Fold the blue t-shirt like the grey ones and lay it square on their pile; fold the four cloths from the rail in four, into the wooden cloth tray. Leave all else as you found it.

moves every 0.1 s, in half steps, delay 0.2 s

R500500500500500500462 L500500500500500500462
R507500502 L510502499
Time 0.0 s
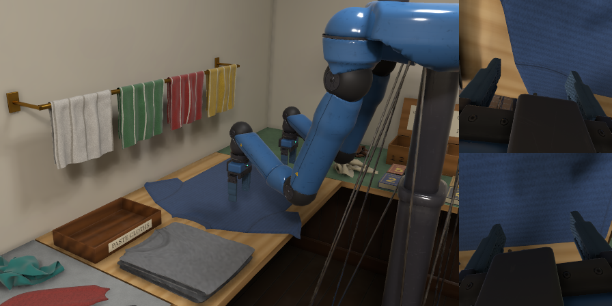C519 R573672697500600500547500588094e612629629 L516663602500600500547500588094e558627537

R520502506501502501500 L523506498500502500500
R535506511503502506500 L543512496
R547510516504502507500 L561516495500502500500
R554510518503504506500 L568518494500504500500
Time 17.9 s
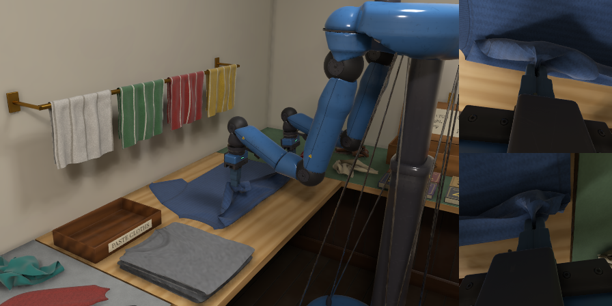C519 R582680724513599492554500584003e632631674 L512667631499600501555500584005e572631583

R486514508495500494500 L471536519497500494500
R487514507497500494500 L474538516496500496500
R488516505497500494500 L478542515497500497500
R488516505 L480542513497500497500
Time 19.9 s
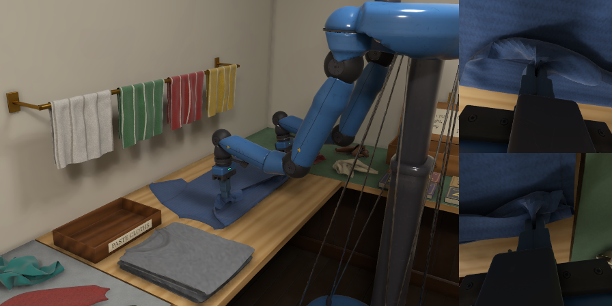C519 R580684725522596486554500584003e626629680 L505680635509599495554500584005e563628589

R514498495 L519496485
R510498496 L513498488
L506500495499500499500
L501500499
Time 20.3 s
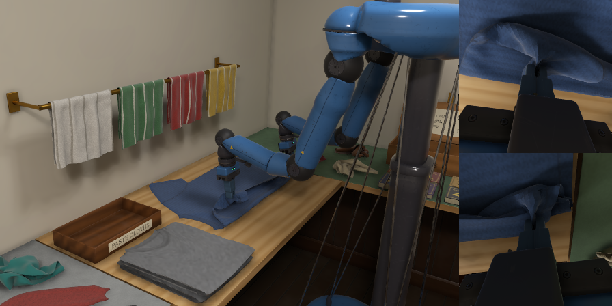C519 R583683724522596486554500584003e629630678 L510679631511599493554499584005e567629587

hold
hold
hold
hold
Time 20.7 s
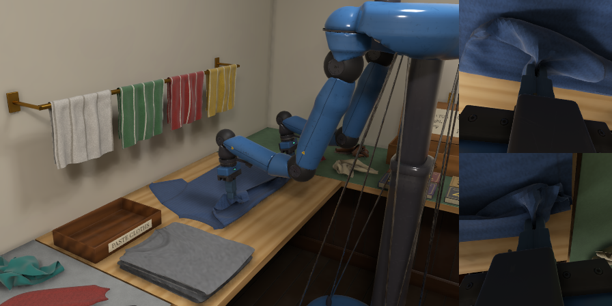C519 R584683724522596486554500584003e629630678 L511679631512599493555499584005e567629587

hold
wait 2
R503498500501500501500 L503492497501500504500
R504496499504500504500 L510480493504500507500
R507492496504500507500 L517470489505498509500
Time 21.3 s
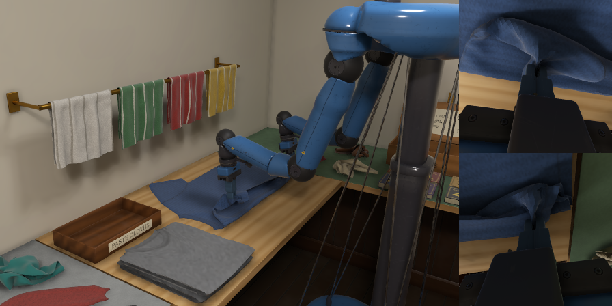C519 R584683724522596486554500584003e629630678 L511679631512599493555499584005e567629587

R509490495505500509500 L520464487505498512500
R509490495507500510500 L522464485507500513500
R510490493507500510500 L523464484508500514500
R509490495505500509500 L523466484508500514500
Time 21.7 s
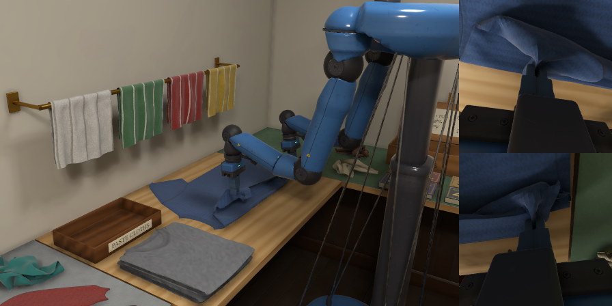C519 R585682723517598489554500584003e632631675 L514673629505600497554500584005e573631583

R510490493505500509500 L525468485508500512500
R513490493507500507500 L526470484507500510500
R513490493507500507500 L531470480505500509500
R516490491504500507500 L535470476504500507500
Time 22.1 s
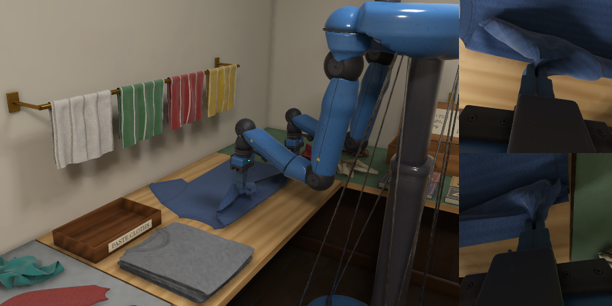C519 R587680722510599493554500584003e637633670 L519665625495600503554500584005e581633576

R519490488504500507500 L541470473503500506500
R520490489504500504500 L541472473503500506500
R519492491504500504500 L538476476
R513494493504500504500 L528482483503498503500
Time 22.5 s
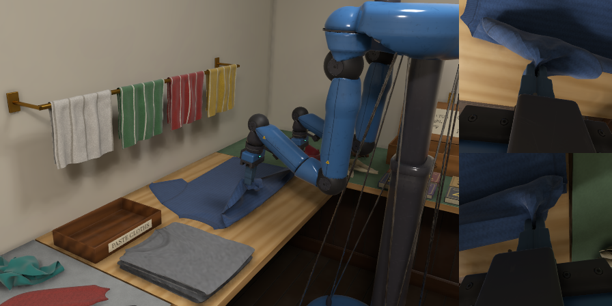C519 R590677720504600497555500584003e643633665 L527659620489599507554500584005e589633569

R507496496503500503500 L515490489
R500500500499500499500 L497500500499500499500
R494502505496500493500 L483510511496500496500
R485504511493500490500 L467520520493500493500
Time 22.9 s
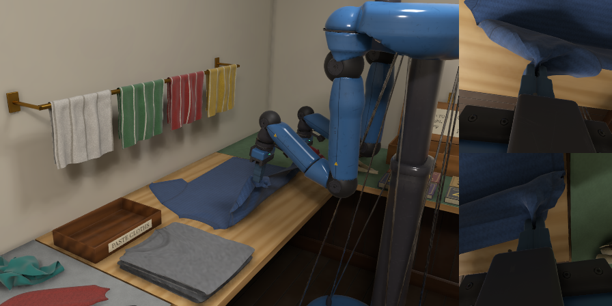C519 R593676718501600500555500584003e646633661 L533655616486599509554500584005e595633564

R480506513493500490500 L458524525493500493500
R480506513493500490500 L455524528496500493500
R481506512495500491500 L458524525496500493500
R485506511495500491500 L467522520495500491500
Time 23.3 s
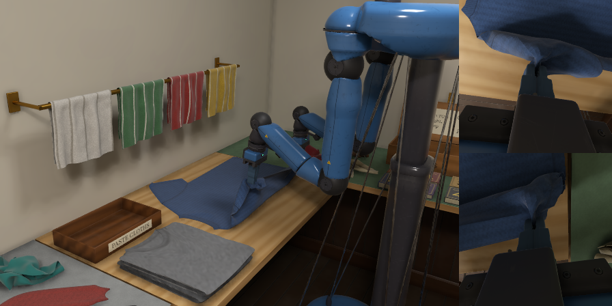C519 R591677720507600495555500584003e641633666 L527659620491599505554501584005e588633571

R488506508495500491500 L483514511
hold
hold
hold
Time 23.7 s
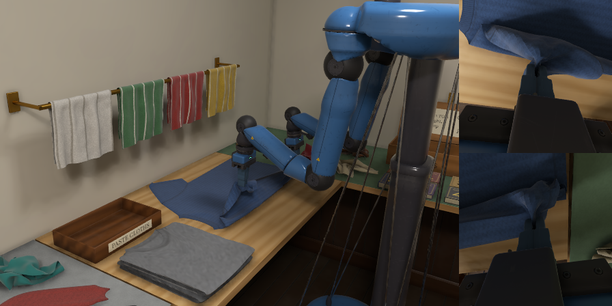C519 R587679722514599491555500584003e635632672 L520663625497600502554500584005e580633577

hold
hold
hold
hold
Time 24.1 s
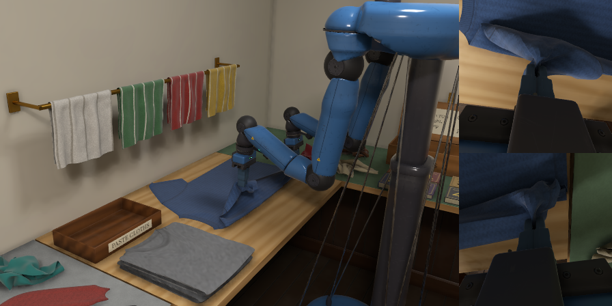C519 R587678722514598491555500584003e635632673 L520663624497600502554500584005e580633577

hold
hold
hold
R504496499501498501500 L504492496500500503500
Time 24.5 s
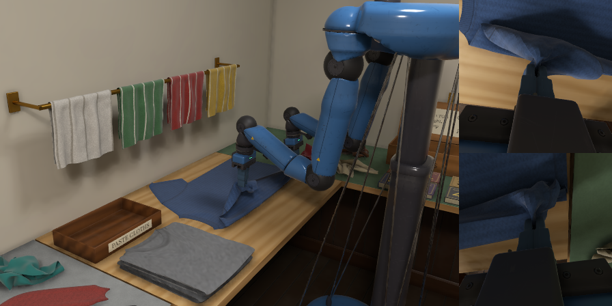C519 R587679722515598490555500584003e635632673 L520663625497600502554500584005e580633577

R507494496503498503500 L513486491501500504500
R514490492505500506500 L522480485504500507500
R519488488505500509500 L529474481505498509500
R520488487505500509500 L532472479505498509500
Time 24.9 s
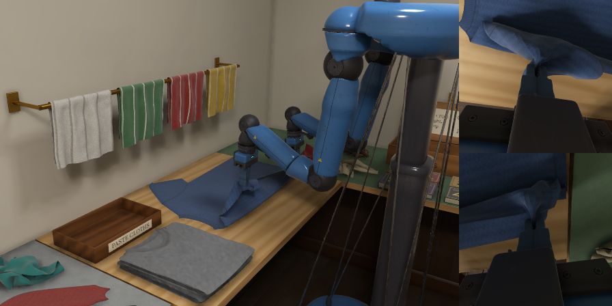C519 R588678722513599492554500584003e636632671 L522662623494600503554500584005e582633575

R520492487505500509500 L533476477504500507500
R520494489505500509500 L533482477504500507500
R520496489507500507500 L532490479503500506500
R522498488505500506500 L535496479
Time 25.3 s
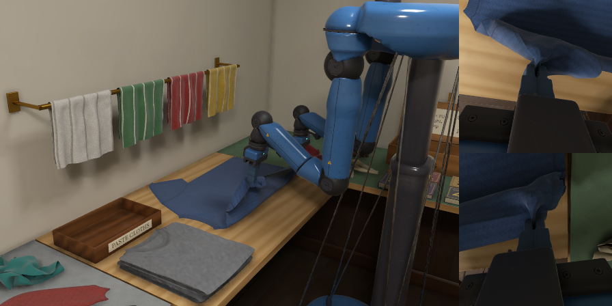C519 R592675719506600496554500584003e642633666 L529656619488599508554500584005e590633569

R523500487504500507500 L538498476
R523500487504500507500 L539500475497500497500
R523500487504500504500 L539500475
R519500488503500503500 L532500479
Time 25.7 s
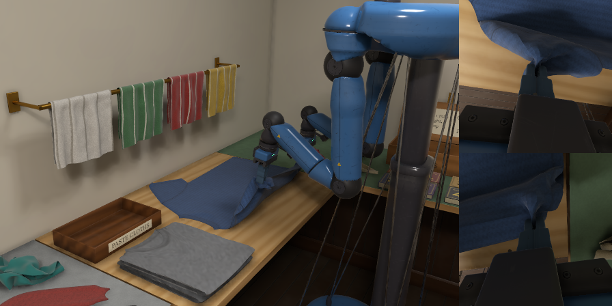C519 R597675716500600500554500584003e648633659 L537655614486599508554500584005e598633562

R514500492503500503500 L522500485499500499500
L512500492
L503500497
hold
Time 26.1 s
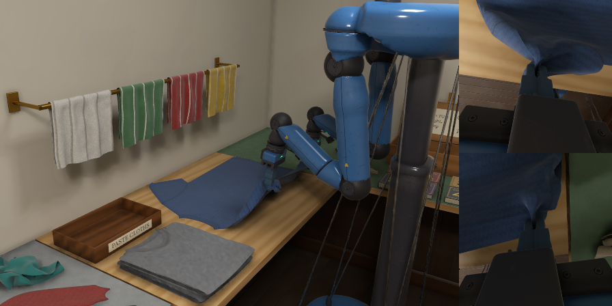C519 R601675714497600502554500584003e653633654 L543655610488599507554501584005e603631557

hold
hold
hold
hold
hold
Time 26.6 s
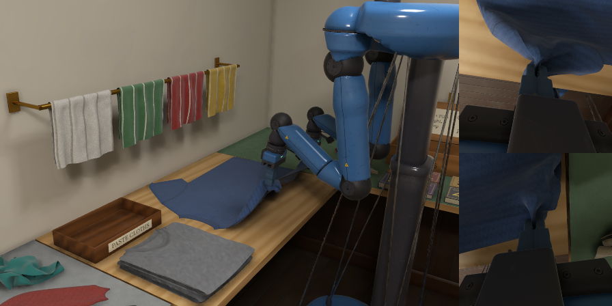C519 R601675714497600502554500584003e653633653 L543655610488599507554500584005e603631556

R497502503499500499500 L491504505499498499500
R491504505499500496500 L483508511
R484506509497500494500 L473514514499500499500
R483508511497500494500 L468518519499500499500
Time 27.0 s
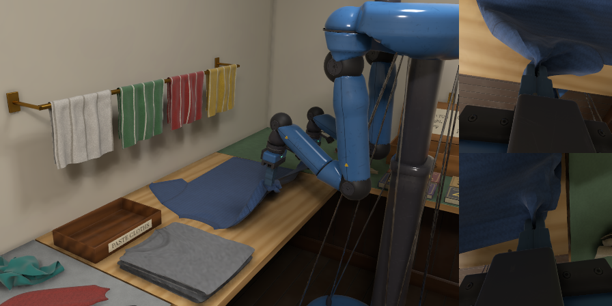C519 R600675714498600501554500584003e653633654 L543656610488599507554500584005e603631557

R483510511496500493500 L465520521497500497500
R483508511495500494500 L465522521
R483508511495500494500 L467522520499500496500
R484508509496500493500 L468524519497500494500
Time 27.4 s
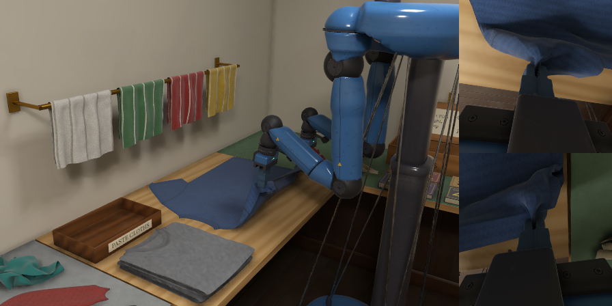C519 R597677716503600499554500584003e649633659 L536660614491599505554500584005e597633563

R484508509496500493500 L470526517496500496500
R485508511496500493500 L471526519496500496500
R487508509496500493500 L471526519497500494500
R486508508496500493500 L470528517496500493500
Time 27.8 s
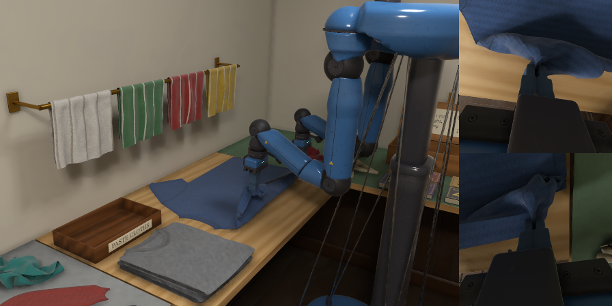C519 R593679718507600495554500584003e643633664 L529665618494600503554500584005e590633569

R484508509496500493500 L470528517495500494500
R486510508495500491500 L471526519495498494500
R487510509495500491500 L471526519495498491500
R487508509496500493500 L471526519493500490500
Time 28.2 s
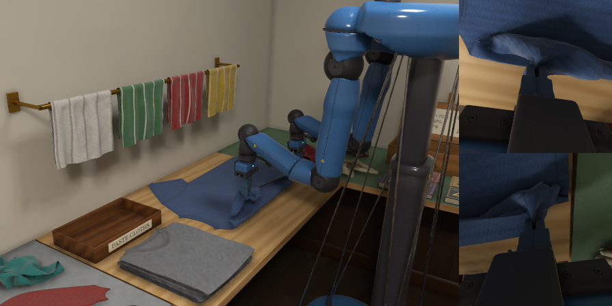C519 R590681720513599492554500584003e638633669 L522672623500600500554500584005e583633575

R486508508496500493500 L472526517492500488500
R486510508496500493500 L472526517492500488500
R488512508496500493500 L474528516491500487500
R490512507495500491500 L475528515491500484500
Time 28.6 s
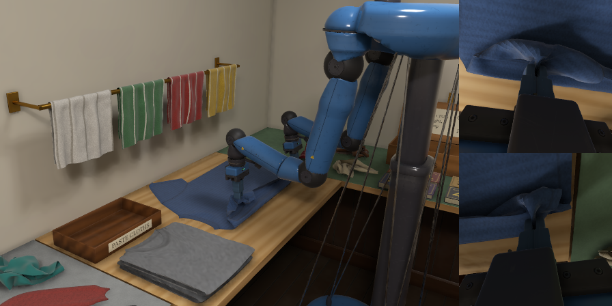C519 R586683722519597488554500584003e633631674 L516678627508600495554500584005e574632582

R491508505496500493500 L481522512493500487500
R494504505496500496500 L487516507495500491500
R497502503 L494508503496500496500
hold
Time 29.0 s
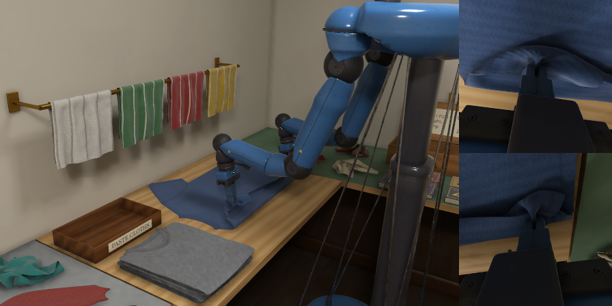C519 R584686723525595484554499584003e628630678 L511684630519598488554499584005e564628589

hold
hold
R501500501500500500540 L500500500500500500540
R501500501500500500540 L500500500500500500540
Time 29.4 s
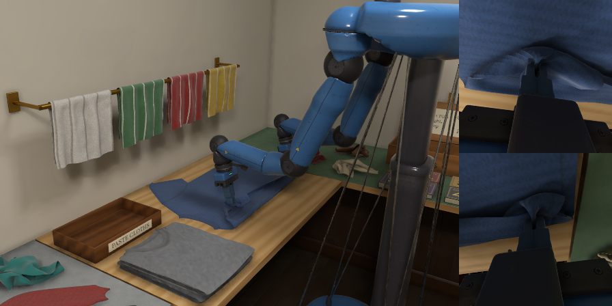C519 R584686724526595483554500584003e627629679 L510685631521597487554500584005e562627590

R500500500501498499540 L499500499500500500540
R500498500501498499540 L500500497499500501540
R501498499500500500540 L500500500499500501535
R500498500500500500527 L501498501500500500500
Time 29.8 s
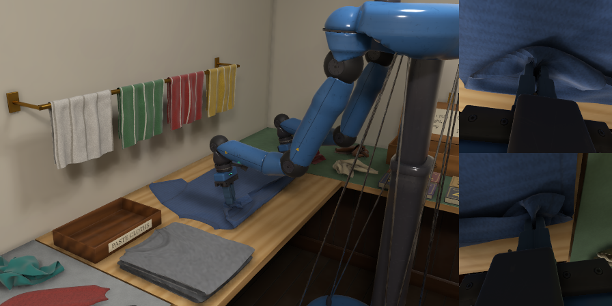C519 R584686724526595483554500584009e627629679 L510685631521597487554500584016e562627590

R500500500500500500500
hold
hold
hold
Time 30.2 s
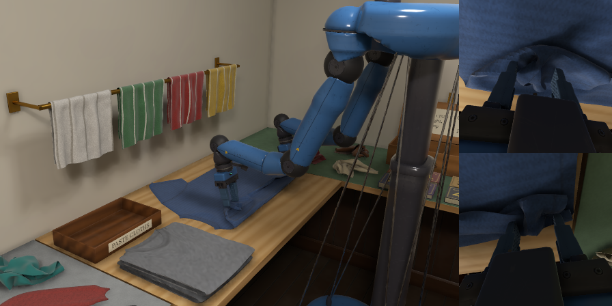C519 R584686724526595484554500584050e627629679 L510685631521597487554500584051e562627590

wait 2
L500500500
R493500504503500503500 L493500504503500503500
R485498511504500507500 L484498509505500509500
R477496516508500514500 L477494516507500513500
R469492520512500519500 L472492517509500516500
